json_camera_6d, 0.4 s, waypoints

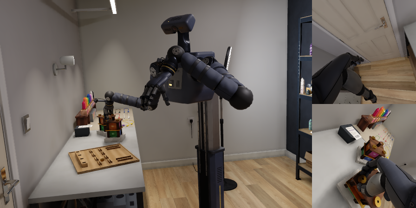R -373 120 2241, 6 98 17, -34 -14 93, 25, tips 15 27 125, 24 67 126, 6 67 125, -10 41 61, -22 39 55. L -2 4 1178, 7 99 16, 84 -14 52, 96, tips 15 12 123, 21 -106 124, 4 -106 125, -13 -107 122, -28 -104 102. Base. Camera 625, -6 -99 -16
{"right": {"position": [-0.373, 0.120, 2.241], "rotation": [-0.940, 0.111, -0.322, -0.336, -0.139, 0.932], "gripper": 0.025, "thumb": [0.015, 0.027, 0.125], "index": [0.024, 0.067, 0.126], "middle": [0.006, 0.067, 0.125], "ring": [-0.010, 0.041, 0.061], "little": [-0.022, 0.039, 0.055]}, "left": {"position": [-0.002, 0.004, 1.178], "rotation": [-0.538, -0.099, 0.837, 0.841, -0.140, 0.523], "gripper": 0.096, "thumb": [0.015, 0.012, 0.123], "index": [0.021, -0.106, 0.124], "middle": [0.004, -0.106, 0.125], "ring": [-0.013, -0.107, 0.122], "little": [-0.028, -0.104, 0.102]}, "base": [0.000, 0.000, 0.000]}

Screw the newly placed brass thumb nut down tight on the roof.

{"right": {"position": [-0.373, 0.120, 2.242], "rotation": [-0.341, 0.167, -0.925, -0.939, -0.006, 0.345], "gripper": 0.026, "thumb": [0.016, 0.027, 0.125], "index": [0.024, 0.067, 0.125], "middle": [0.006, 0.067, 0.125], "ring": [-0.010, 0.040, 0.065], "little": [-0.022, 0.040, 0.059]}, "left": {"position": [-0.002, 0.004, 1.178], "rotation": [-0.538, -0.099, 0.837, 0.841, -0.139, 0.524], "gripper": 0.096, "thumb": [0.015, 0.012, 0.123], "index": [0.021, -0.106, 0.124], "middle": [0.004, -0.106, 0.125], "ring": [-0.013, -0.107, 0.122], "little": [-0.028, -0.104, 0.102]}, "base": [0.000, 0.000, 0.000]}
